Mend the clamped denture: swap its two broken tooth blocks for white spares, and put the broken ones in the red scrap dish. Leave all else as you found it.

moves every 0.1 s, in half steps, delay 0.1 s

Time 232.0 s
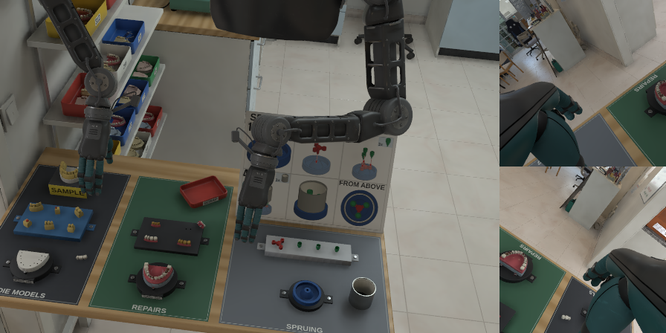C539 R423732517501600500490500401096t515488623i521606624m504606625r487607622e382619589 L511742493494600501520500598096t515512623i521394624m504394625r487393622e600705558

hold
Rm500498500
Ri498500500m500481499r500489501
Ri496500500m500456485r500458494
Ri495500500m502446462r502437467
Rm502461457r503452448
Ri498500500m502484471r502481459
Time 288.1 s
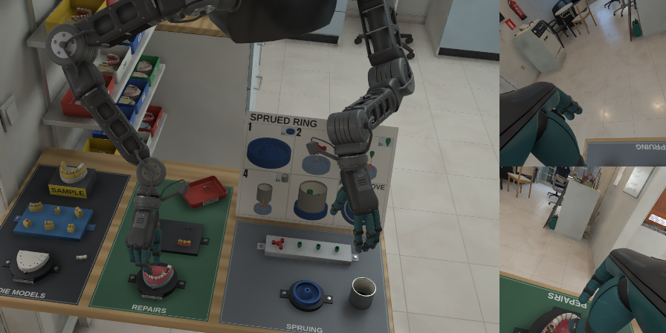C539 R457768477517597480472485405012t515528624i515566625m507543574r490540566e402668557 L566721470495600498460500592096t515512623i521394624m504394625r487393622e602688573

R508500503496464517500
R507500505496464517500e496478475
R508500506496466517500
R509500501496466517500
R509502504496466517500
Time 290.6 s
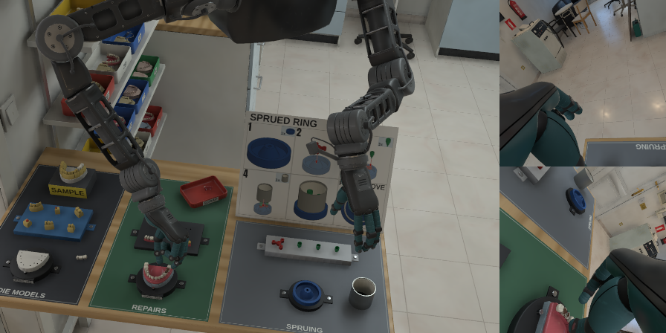C539 R466768481485591462592499460012t515528624i515566625m507543574r490540566e404651533 L566722470495600498460500592096t515512623i521394624m504394625r487393622e602688573

R501506498t501506499i501495499m499500498r500500498
R500514500t500502500i500499500m499500500r500500501
R500520500t501505499i501496499m500500499r500500499
R500522500t500501500i500501500m500500501r500500501
R501522498t500504499i500496499m500500499r500500499
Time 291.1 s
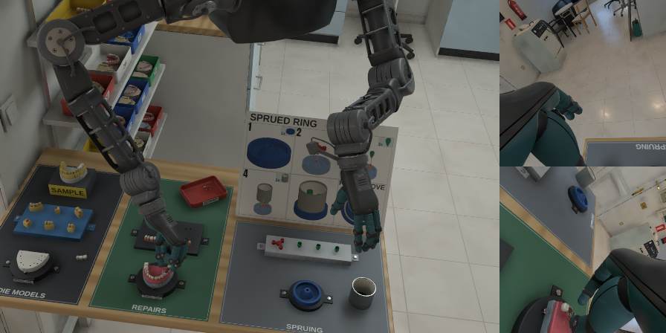C539 R466772480485591462592499460005t516533624i516562625m506543573r490540565e404655535 L566722470495600498460500592096t515512623i521394624m504394625r487393622e602688573

R500518500t499499501i499500501m500500501r500500501
R501510498t500502500i500499500
R501504498t500498501i500501501
Rt500498500
Rt500497500
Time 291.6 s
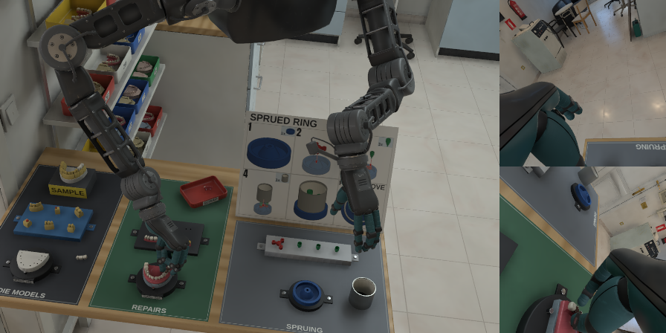C539 R466774480485591462592499460003t515534624i516562625m506543574r490540566e404659537 L566721470495600498460500592096t515512623i521394624m504394625r487393622e602688573

Rt501496501
Rt500502501i500494500
hold
Rt501498500i501494500
Rt501497500i501494500
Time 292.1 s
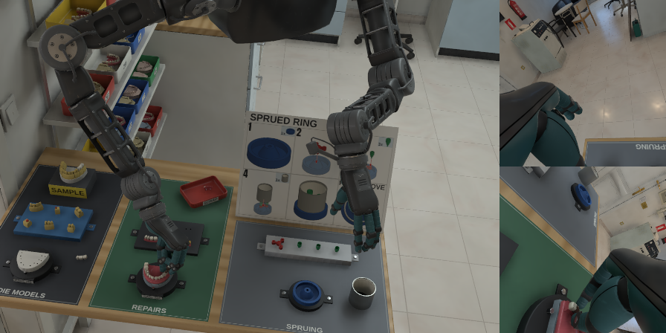C539 R466774480485591462592499460000t514535624i516558626m506543574r490540566e404659537 L566722470495600498460500592096t515512623i521394624m504394625r487393622e602688573

Rt501503499i501496499
Rt501508498i501494497m500500498r500500498
Rt501507499m500500497r500500497
Rm500500497r500500497
Rm500500497r500500497
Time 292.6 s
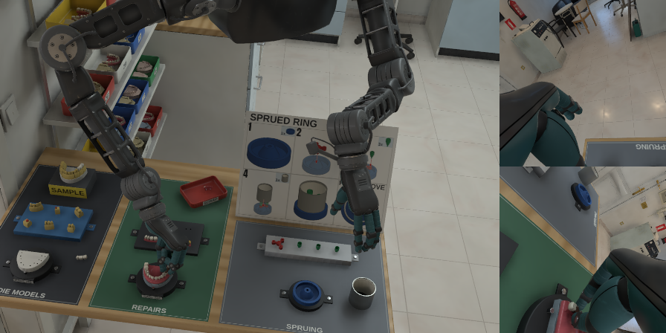C539 R466775480485591462592499460000t514536624i516556626m506543572r490540563e404659537 L566722470495600498460500592096t515512623i521394624m504394625r487393622e602688573

Rm500500497r500500497
hold
Rm500500497r500501498
R500498500
R500496500
R500492500
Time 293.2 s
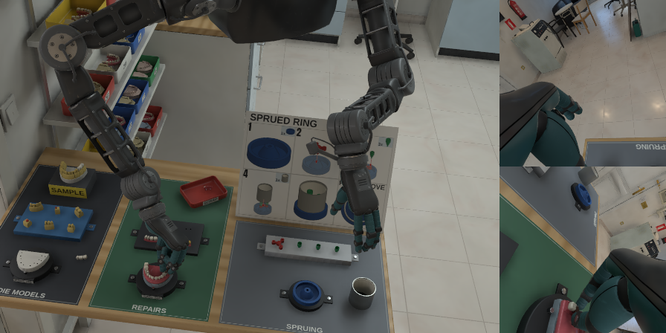C539 R466774480485591462592499460000t515536624i516556625m506543567r490541559e404659537 L566722470495600498460500592096t515512623i521394624m504394625r487393622e602688573

R503486500
R501478498
R500470500
R501470513502500501500
R505474528
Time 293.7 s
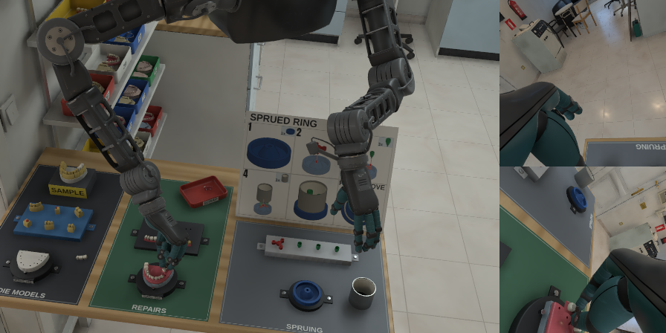C539 R466769480485591462592499460000t515536624i516556625m506543567r490541559e404654535 L566722470494600498460500592096t515512623i521394624m504394625r487393622e602688573

R509488553503502502500
R510500576505502503500
R513508595507502505500
R516510605507502505500
R518510609507504505500
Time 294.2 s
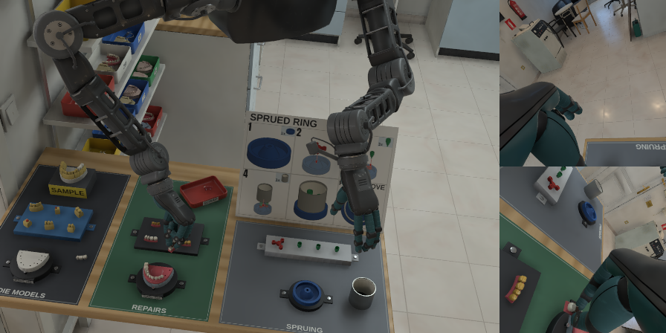C539 R469768498482592466591503459000t515536624i516556625m506543567r490541559e403648532 L566722470494600498460500592096t515512623i521394624m504394625r487393622e602688573

R517510610507504505500
R517510608507502505500
R517512608508502503500
R517512608508502503500
R515510609507502505500e495536548
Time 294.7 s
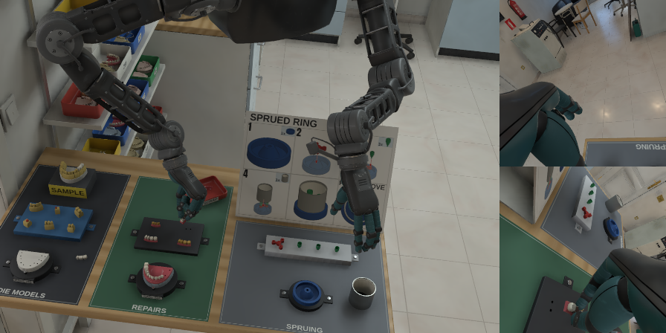C539 R473771526478594473590509457000t515536624i516556625m506543567r490541559e401654541 L566721470494600498460500592096t515512623i521394624m504394625r487393622e602688573

R517510610507502505500
R518510606507504505500
R516510602508504503500
R515508589508502503500
R510506566
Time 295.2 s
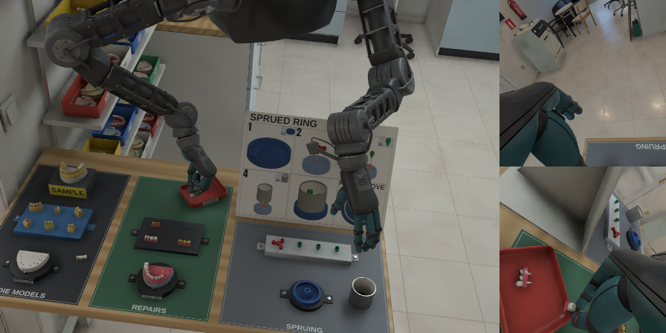C539 R477773553473594479588515455000t515536624i516556625m506543567r490541559e401664556 L566722470494600498460500592096t515512623i521394624m504394625r487393622e602688573

R507504542503500502500
R502502518
hold
R500500500
R500500500
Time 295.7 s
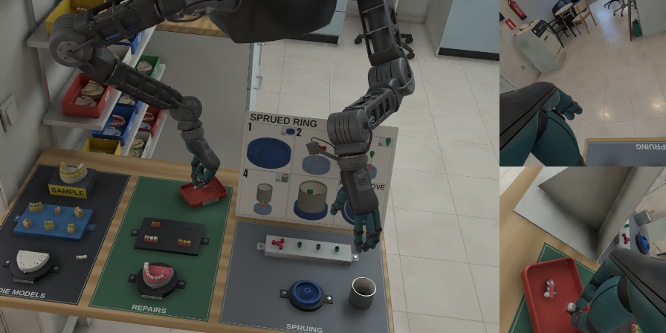C539 R479774560472594481588517455000t515536624i516556625m506543567r490541559e401667562 L566722470495600498460500592096t515512623i521394624m504394625r487393622e602688573

hold
R498506499
R500512500t501507498i501496499m500501500
R500522500
R502528501500502500500
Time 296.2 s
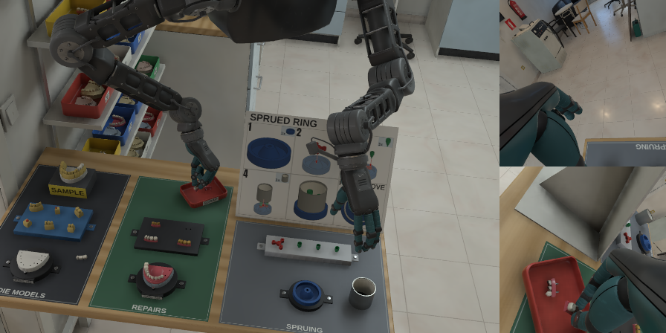C539 R479776560472594481588517455000t515536624i517556626m506544567r490541559e401668562 L566722470495600498460500592096t515512623i521394624m504394625r487393622e602688573

R500526500
R500518500
R498510499
hold
hold
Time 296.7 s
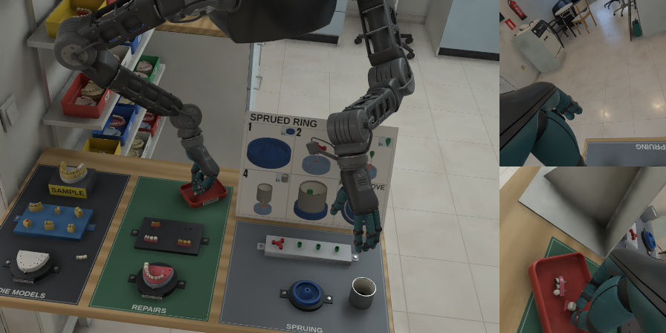C539 R478780560472594481587517454000t515537624i517557626m506544567r490541559e403671565 L566722470495600498460500592096t515512623i521394624m504394625r487393622e602688573

hold
Rt500504499
Rt500501500i500498500
Rt500499500i500501500
Rt500497500i500503500
Rt500495500i499505500
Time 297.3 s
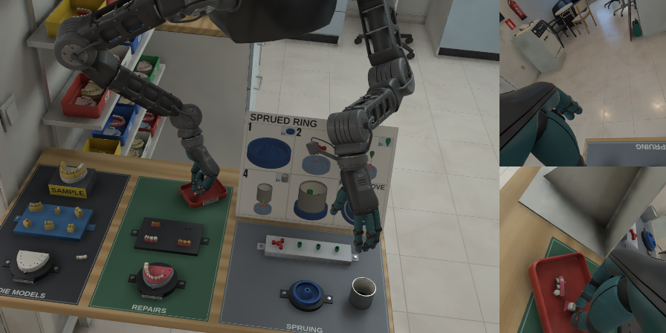C539 R478780560472594481587517454001t515535624i517557626m506544567r490541559e403671565 L566722470495600498460500592096t515512623i521394624m504394625r487393622e602688573

Rt501493500i499508500m500499503r500499503
Rt500495500m500499505r500499505
Rm500500505r500499505
Rm500499503r500500503
Rm500500502r500500502
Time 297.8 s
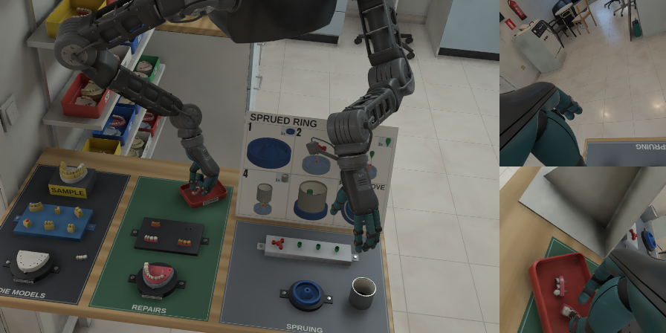C539 R478780560472594481587517454011t515528624i516566626m507544572r490540564e403671565 L566722470495600498460500592096t515512623i521394624m504394625r487393622e602688573

Ri499499499m500500502
hold
R500496500
R500488500
R500478500
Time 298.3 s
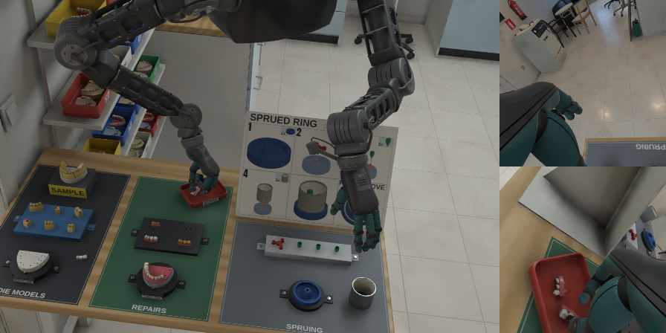C539 R478780560472594481587517454011t515528624i515565625m507543574r490540566e403671565 L566722470495600498460500592096t515512623i521394624m504394625r487393622e602688573

R500466497
R497460493497504500500
R492470484497512500500
R485486472496520499500
R477498459494528501500e499496494
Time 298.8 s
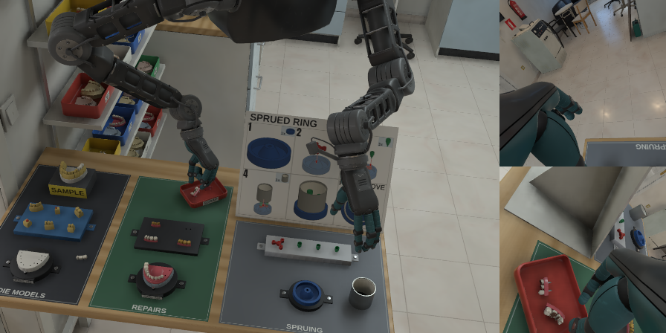C539 R477772558471594481585516450011t515528624i515565625m507543574r490540566e401666562 L566722470495600498460500592096t515512623i521394624m504394625r487393622e602688573

R473502451493536503500
R472504446492538501500
R472504446493538500500
R471504445493538500500
R471504445492540501500
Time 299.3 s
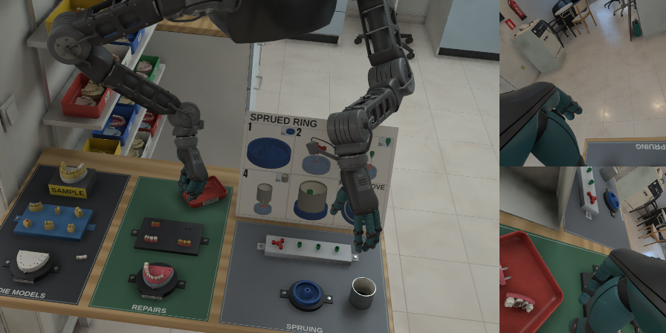C539 R470773546466593486565513425011t515528624i515565625m507543574r490540566e401666562 L566722470494600498460500592096t515512623i521394624m504394625r487393622e602688573

R470504446492540501500
R471504445492540501500
R471502445493538500500
R472502446493538500500
R471502445493538503500e508516503
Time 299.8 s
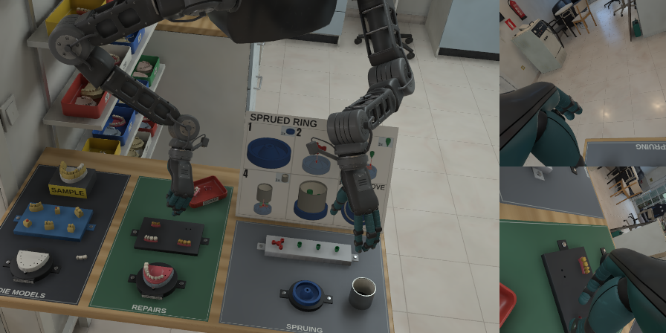C539 R462774532462592493535508407011t515528624i515565625m507543574r490540566e401668565 L566722470495600498460500592096t515512623i521394624m504394625r487393622e602688573

R471504445493540503500e509520504
R472504443492540501500
R470504446492538501500
R473502449493536500500
R475502453494532501500
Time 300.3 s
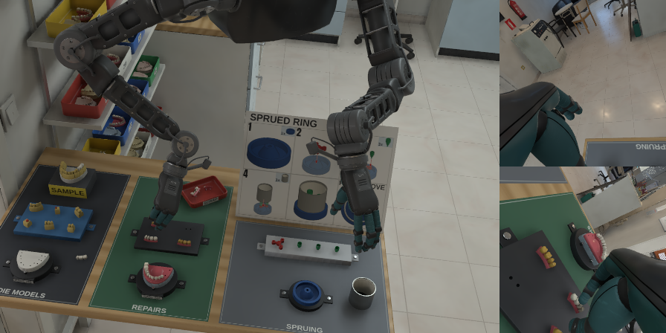C539 R454775519460591501501502400011t515528624i515565625m507543574r490540566e404673567 L566722470495600498460500592096t515512623i521394624m504394625r487393622e602688573

R483502466494524501500
R488500479497516500500
R494500491
hold
hold
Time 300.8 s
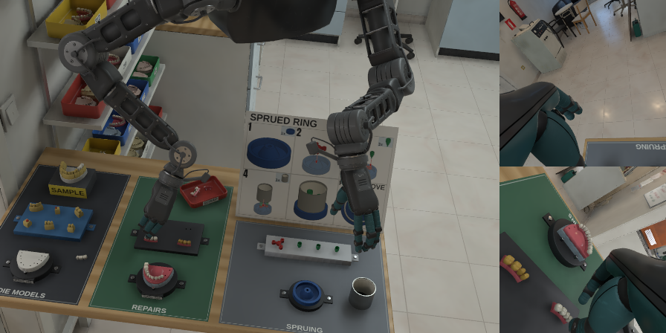C539 R450775513460592505485499401011t515528624i515565625m507543574r490540566e406677568 L566722470495600498460500592096t515512623i521394624m504394625r487393622e602688573

hold
R500502500t500502500i500499500
R501506498t501506499i501495499m500500498r500500498
R503514500t500502500i500499500m499500500r500500501
R502520501t501505499i501496499m500500499r500500499
R502524501t500499500i500501500m500500501r500500501
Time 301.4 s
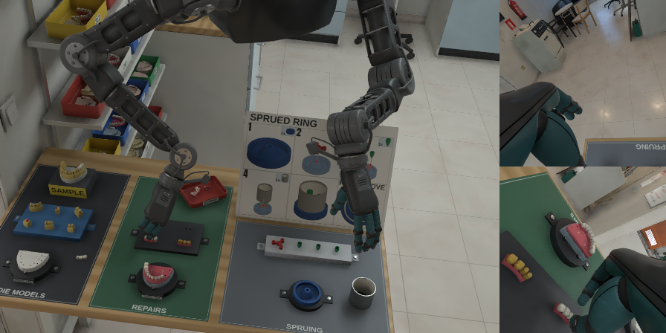C539 R450777513460592505485499401006t515532624i516563625m506543573r490540566e407678568 L566722470495600498460500592096t515512623i521394624m504394625r487393622e602688573

R500522500t500504499i500497499m500500499r500500499
R500516500m500500497r500500497
R500510500
R500506500t500497501i500502501m500500502r500500502
Rt500499500i500502501r500500503e500500493
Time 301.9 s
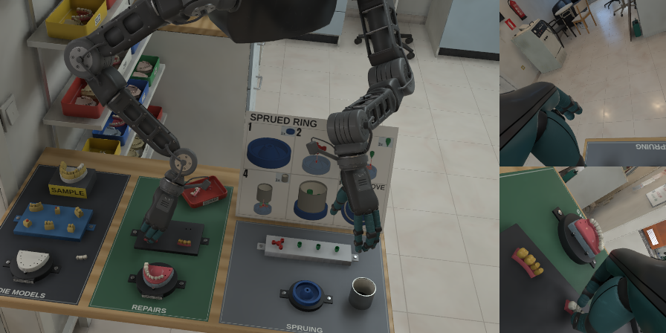C539 R450781513460592505485499401001t515536623i516560624m506543571r490540563e409681569 L566722470495600498460500592096t515512623i521394624m504394625r487393622e602688573

R500500500t500497501i500502501
Rt500502500i500499500
Rt500503499i500498499m500500497r500500497
Rt500503501i500498501m500500501r500500501
Rt500502501r500500501
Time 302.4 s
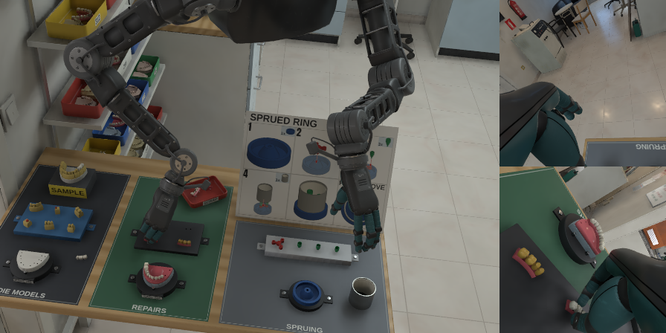C539 R451781513460592505485499401001t515536623i516560624m506543572r490540564e409681568 L566722470495600498460500592096t515512623i521394624m504394625r487393622e602688573

Rt500502501i500498501
Rt500505500i500495500
Rt500501500i501494500
Rt500503499i500497499
Rt500507497i501494497m500500498r500500498
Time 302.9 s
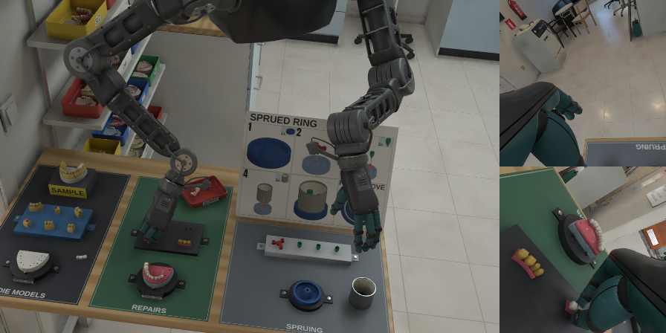C539 R451781512460592505485499401000t515536625i516558627m506543575r490540566e409680568 L566722470495600498460500592096t515512623i521394624m504394625r487393622e602688573

Rt501508497m500500497r500500497
Rt501508498i501493498m500500497r500500497
Rt501506499i501494499m500500497r500500497
Rm500500497r500501498
Rm500500497r500501498
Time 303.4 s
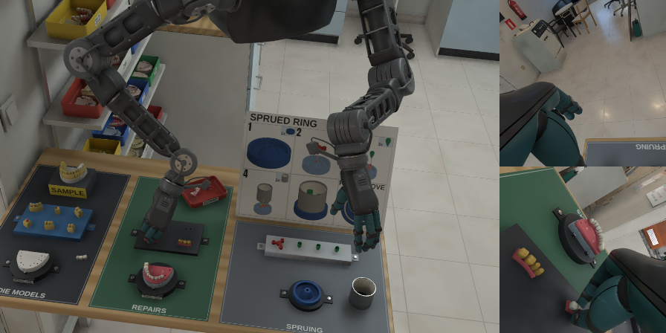C539 R451781513460592505485499401000t515537625i516557626m507543570r490540562e409680568 L566722470495600498460500592096t515512623i521394624m504394625r487393622e602688573

hold
R500498500
R500496500
R500492500
R500486500
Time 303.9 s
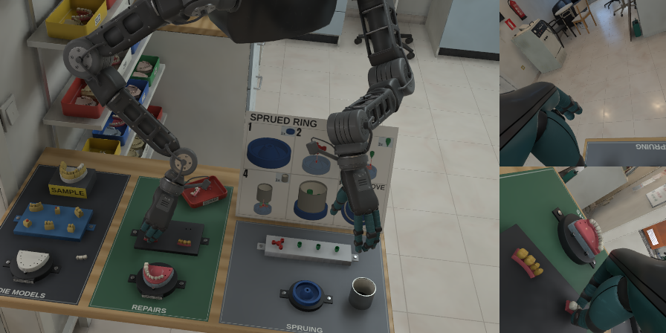C539 R451781513460592505485499401000t515537625i516558626m507543568r490541560e409680568 L566722470495600498460500592096t515512623i521394624m504394625r487393622e602688573

R500480500499500502500
R500474500
R500474500
R500476500
hold
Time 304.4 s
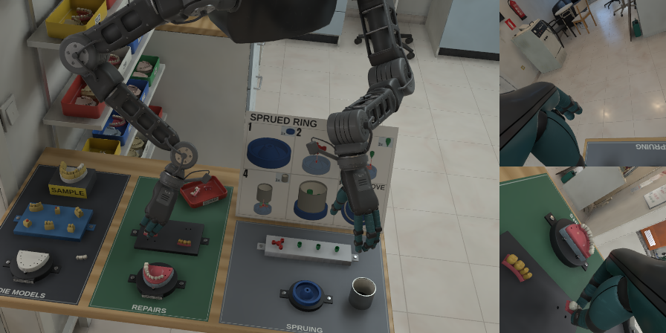C539 R451775513460591505485499401000t515537625i516558626m507543568r490541560e407677568 L566722470494600498460500592096t515512623i521394624m504394625r487393622e602688573

R500494500
hold
hold
R501488498500498500500
R502474497500496500500
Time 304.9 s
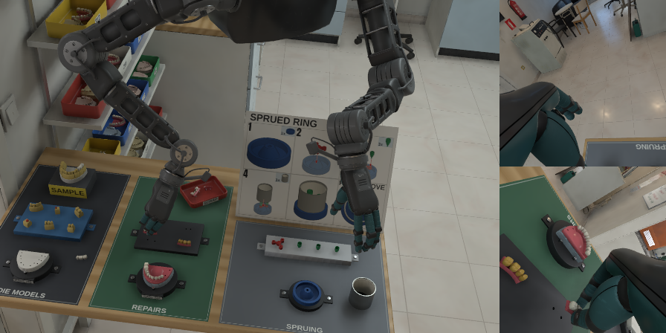C539 R451773513460591505485499401000t515537625i516558626m507543568r490541560e406676567 L566722470495600498460500592096t515512623i521394624m504394625r487393622e602688573

R504464491500488500500
R507464483500480500500
R513476475498470499500e483460458
R516490470498462499500
R518498468498458499500
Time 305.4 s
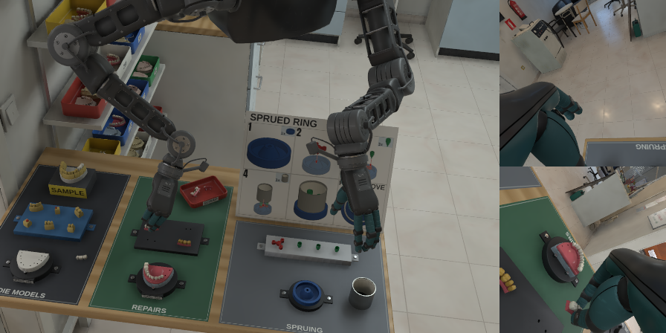C539 R453766508460591497503498400000t515537625i516558626m507543568r490541560e402669562 L566721470495600498460500592096t515512623i521394624m504394625r487393622e602688573

R516500470498458499500
R515500469498458499500
R516500467498460499500
R516500467498460499500
R516500467498458499500
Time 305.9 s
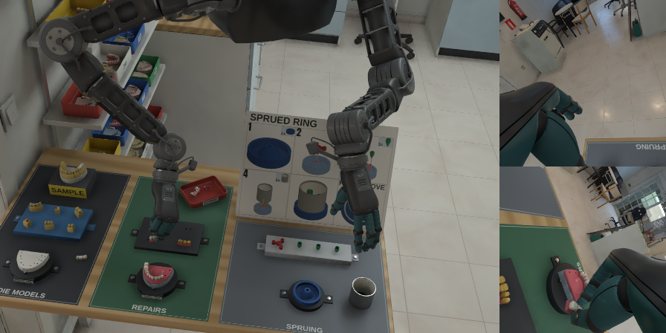C539 R457766499464591481538496408000t515537625i516558626m507543568r490541560e400661552 L566722470495600498460500592096t515512623i521394624m504394625r487393622e602688573

R515500469500458497500
R514500466500460497500e505470459
R516500467498460499500e505474462
R514500466498458499500
R516500467498458499500
